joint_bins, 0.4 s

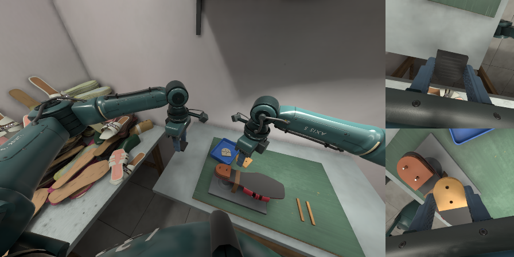R joints 82 36 -83 105 -96 94 18, 437 -119 168, 1 0 -100, 78 -62 0, 46. L joints 83 35 -81 101 86 -96 -34, 453 125 186, -1 0 -100, -98 18 1, 46. Torso joints 466. Base. Camera 113 15 555, 76 14 -64, 18 -98 0

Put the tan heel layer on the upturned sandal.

129 113 125 128 127 128 85 82 128 128 128 128 128 128 128 82 128 128 128 128
